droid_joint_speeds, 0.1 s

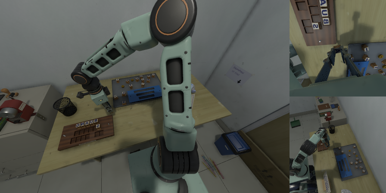R joints 16 33 67 115 -42 60 -30, 382 232 96, 6 -8 -99, 98 21 4, 21. Torso joints 220. Base. Camera -5 114 603, 63 -18 -76, -28 -96 0

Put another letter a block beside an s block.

[-0.86, 0.02, -0.24, -0.19, 0.09, 0.13, 0.92, 1.00, 0.000, 0.000, 0.000, 0.00]
